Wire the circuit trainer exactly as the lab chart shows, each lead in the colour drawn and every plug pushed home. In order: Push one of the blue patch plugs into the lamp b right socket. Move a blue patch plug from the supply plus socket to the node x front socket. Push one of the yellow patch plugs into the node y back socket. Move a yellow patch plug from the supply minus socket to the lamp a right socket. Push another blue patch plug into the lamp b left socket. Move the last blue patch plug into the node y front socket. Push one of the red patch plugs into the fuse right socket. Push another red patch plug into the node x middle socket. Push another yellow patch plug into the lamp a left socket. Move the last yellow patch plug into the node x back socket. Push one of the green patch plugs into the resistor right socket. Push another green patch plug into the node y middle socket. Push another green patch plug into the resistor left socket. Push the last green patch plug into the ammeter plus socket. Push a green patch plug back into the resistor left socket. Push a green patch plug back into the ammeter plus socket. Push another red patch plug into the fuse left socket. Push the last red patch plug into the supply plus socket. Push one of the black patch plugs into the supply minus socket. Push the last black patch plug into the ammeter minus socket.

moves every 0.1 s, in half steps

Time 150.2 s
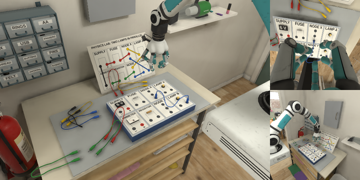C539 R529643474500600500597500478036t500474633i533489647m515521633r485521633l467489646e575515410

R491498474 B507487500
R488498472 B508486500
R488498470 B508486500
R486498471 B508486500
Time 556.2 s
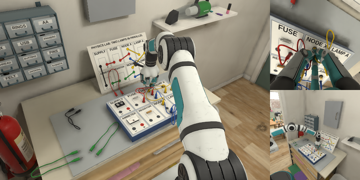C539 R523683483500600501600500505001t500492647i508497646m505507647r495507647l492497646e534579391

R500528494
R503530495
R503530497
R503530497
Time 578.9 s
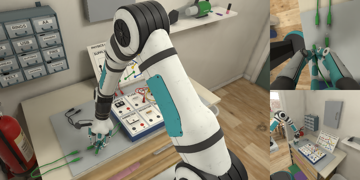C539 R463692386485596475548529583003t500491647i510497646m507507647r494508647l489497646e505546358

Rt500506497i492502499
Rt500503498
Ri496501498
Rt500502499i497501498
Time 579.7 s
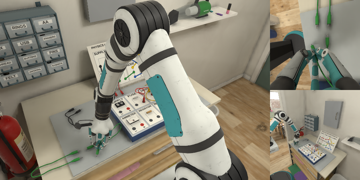C539 R463692386485596475548529583004t500490648i510497648m506509648r495509647l489497648e505546358

hold
hold
hold
R500502494504500499500
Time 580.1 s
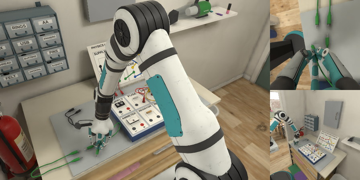C539 R463692386486596475548529583005t500490648i511497648m506509648r495509647l489497648e505546358

R497508490509500495500
R497510488511500493500
R497508490511500493500
R499504490511500495500m497497498
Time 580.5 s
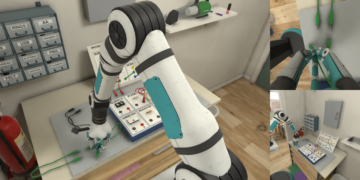C539 R462694384490598482549520585004t500490648i511498647m507508648r494509648l489497648e503545356

R499498488509500495500
R498494484509500495500
R495492483511500495500
R495492481511500495500
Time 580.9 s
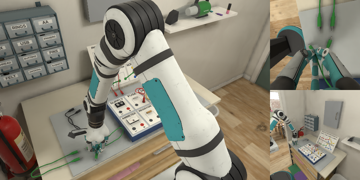C539 R461693381494599490549512586004t500491648i511497647m506509648r494509647l489497648e501543351

R497492480511502493500
R497494482511500493500
R497496482509500495500
hold
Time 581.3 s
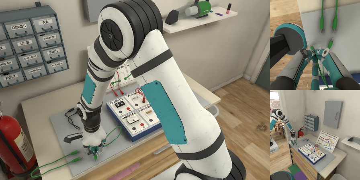C539 R460692378498600496550504586003t500491647i511498647m505509647r495508647l491498647e500541346

R503500495502500499500t500505497m496493496r502493497l505501497
Rt500508495m495490494r503491495l508501496
Rt500510493m493488491r504488493l510502494
Rt500513491m493486490r505487492l513503493
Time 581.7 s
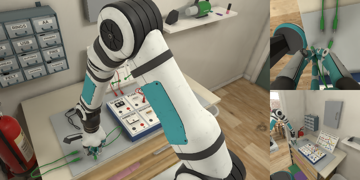C539 R460692378498600497550503586002t500491647i511498647m505507647r495507646l492497647e500541346

Rt500515490m492486490r506486491l514504492
R502502499t500517489i493502497m491486490r506485490
Rt500519489i489502495l515505491
Rt500521488i487503494r506484489l516506489
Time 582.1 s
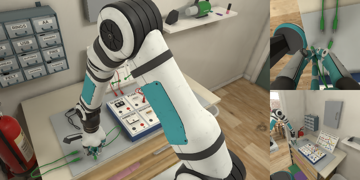C539 R460692378498600497550503586001t500491647i509497647m505507646r496507646l492496647e500541346

Rt500522487i486503492m490487489r504489493l509504494
Rt500523486i484503490r505488492l505502497
Rt500523485i483502490r506486491l504502497
hold
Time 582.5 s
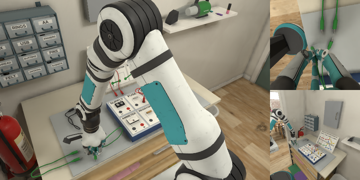C539 R460692378498600497550503586002t500493647i509499647m505509647r495508647l490498647e500541346

Rt500501498i497499498m499495498r502496498l503500498
Rt500501497m498492497r504493497l504500498
Rt500502495m497489495r505490495
Rt500505493i495499497m495487493r506489493
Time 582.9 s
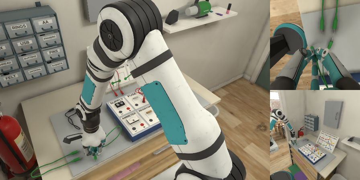C539 R460692378498600497550503586001t500490646i509497647m505506647r495506647l491496647e500541346

Rt500509493i492501495m494486492r507489492l507502497
Rt500513493i489503493m492487491r507489492l510505495
hold
hold
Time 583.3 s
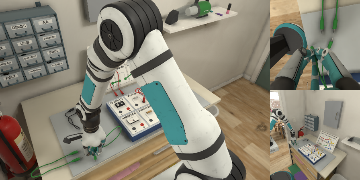C539 R460691378498600497550503586000t500490646i509496647m505505647r496506646l491496647e500541346

Rt500507500i495503498m497500498r501499499l505504496
Rt500510499i492505496m496499497r502499498l507505494
Rt500512497i489505495r503497496l508506494
Rt500513495i487504494m494494494r503494495l511504492
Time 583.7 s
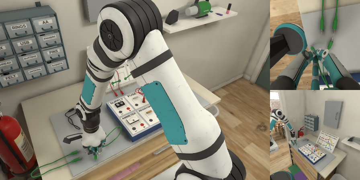C539 R460692378498600497550503586003t500494647i509500647m505511648r495510648l492500646e500541346

Rt500511494i485501492m493488492r505488493l507500496
Rt500509492i484497491m493484490r505484491l504498499
hold
hold
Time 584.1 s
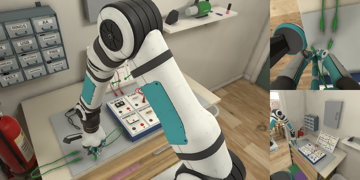C539 R460691378498600497550503586002t500493647i508500647m505509647r494508647l492499646e500541346

Rt500500498i497498498m498492497r504493497l504498499
Rt500502497m497489496r505491496l506498498
R504484505500496500500t500503496i496499497m497487494r506490495l508499497
R506456513500492500500t500506496i493500495m495486493r503494497
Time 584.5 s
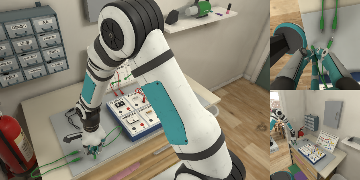C539 R460689379498600497548503587001t500490646i510496647m506506647r495506647l493495647e500540345

R506428523500486500500t500510494i490502493m493486490r504494495l509504495
R509412531500478500500t500515494i487504491m492488491r503496496l510507494
R513408540500468500500t500505499i495503498m497500498r501500499l502504498
R520408549500462500500t500508498i493504497m496500497l503506496
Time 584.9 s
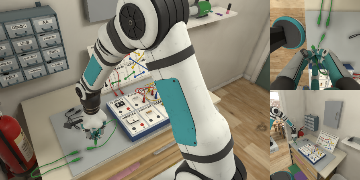C539 R462671386498600497531503595002t500492647i509498646m506508648r495508647l492497647e509533340

R532416555502460499500t500509497i491504497l503503497
R542426563502458499500t500510495i490503496m495496495r503495497l504502497
R550436567502454499500t500507496i492501497m494491493r504491495l504500498
R555442570502450499500t500503497i492498495m493486491r504493496l503499499
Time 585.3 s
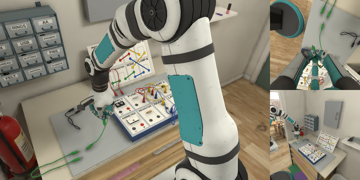C539 R471656400499600498499502600003t500494647i507499647m504510646r494509648l490499647e518529338

R561450570502448499500t500501498i494496496m496490495r503494497
R569458568502448499500t500501498i496498497m498494498
R580472563502448499500i496500497r506494495
R586486557502448499500i498501498m499497499r506495496l505501498
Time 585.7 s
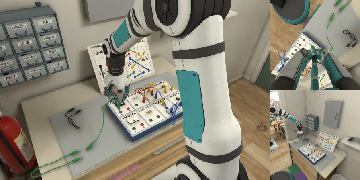C539 R483649413499600499465501594002t500491647i508497646m505507646r493507647l491497647e525528340

R593500551502448499500m499498499r504497498l504502498
R596510546502448499500t500506497i496503498l504502498
R597516542502450499500t500509496i497502499l506502497
R597520537502452499500t500506497i497502499r502497498l504501498
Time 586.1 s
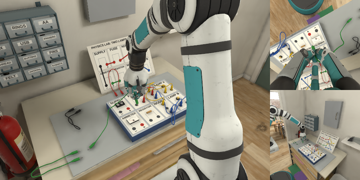C539 R506651424499600499430500571002t500492646i508498647m506508647r495508648l491498647e531528345

R596526532502456499500t500503499r503496497l503500498
R595534528501458498500t500502499r502496497
R591542522501462498500t500502499i497501498r502496498
R584552518502468499500
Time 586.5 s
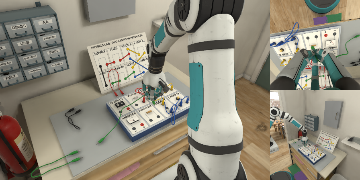C539 R526659430499600499412500548004t500491647i509497647m506508647r494509648l489498647e536531351

R565558511502476499500r502496498
R543562505501482498500
R521556500501490498500l505501498
R506544500
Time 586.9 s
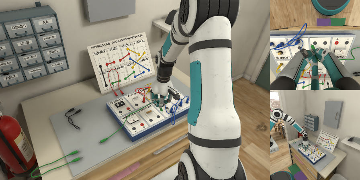C539 R534672432500600500407500537005t500491647i509496647m507509648r494509648l489497648e539536359

R502526499t500503498
hold
hold
Ri496501498
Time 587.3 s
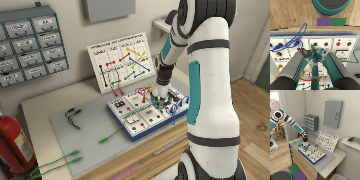C539 R534674432500600500407500538005t500490647i510497647m506509648r494509648l489497648e539538361

hold
hold
hold
hold
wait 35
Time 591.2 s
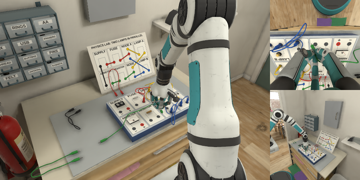C539 R534674432500600500407500538005t500490647i510497647m506509648r494509648l489497648e539538361

R491506498
R483514498
R477520500
R480518501
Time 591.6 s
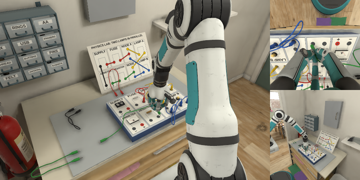C539 R530678432500600500407500538005t500490647i510497647m506509648r494509648l489497648e537539363

R488512501
R496504501
R500500500
hold
hold
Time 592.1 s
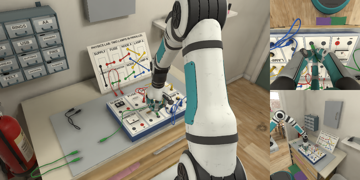C539 R529679432500600500407500538005t500490647i510497647m506509648r494509648l489497648e536540365

R500500500
R500502500
R500504500
R500504500
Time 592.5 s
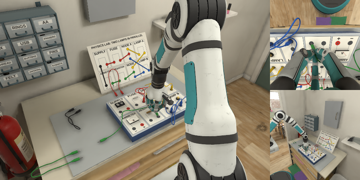C539 R528680433500600500407500538005t500490647i510497647m506509648r494509648l489497648e536541365

R500502500
R500502500
R502502499
R502504499
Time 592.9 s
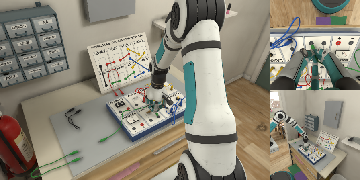C539 R528681433500600500407500538004t500491647i509497647m506508647r494509648l489497648e536541366

Ri496501498
R502502499m497496497r502496497
R511502495i497501498r504493495
R520502490m496495496r505492494l507500496
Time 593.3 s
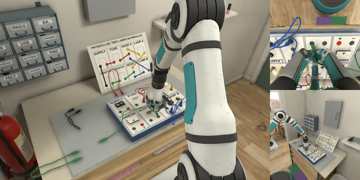C539 R529681433500600500407500538002t500491647i509498647m505507647r495508647l491498647e537542366

R525502487m497495498r506489493l509499495
R525504487t500506498i494500498m495494497r507487492l511499493
R516504491t500508496i491501496m493492495l513500492
Rt500511494i488502495m491491494r506488493l514502491
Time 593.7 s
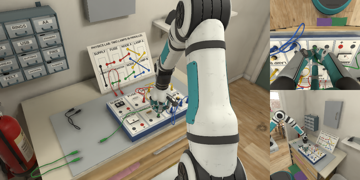C539 R533681431500600500407500538000t500490648i509497647m505506647r496505646l492496646e538541365

hold
hold
hold
hold
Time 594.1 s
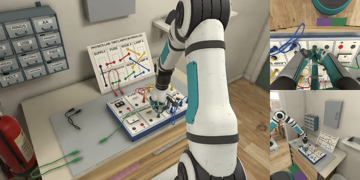C539 R533681431500600500407500538000t500490648i509497648m505506647r495505646l492496646e538541365

R501504498
R501510498
R501514498
R502516499
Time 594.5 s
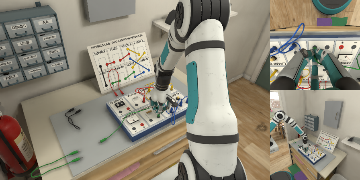C539 R533682431500600500407500538000t500490648i508497648m505506647r495505646l492496646e538541366

R501518498
R501518496t500507496i496503496m499500498r502500499l504504498
R501516498t500510493m499501498r503500497l506505497
R499516498t500513491i495504496m500502499r504499497l508507496
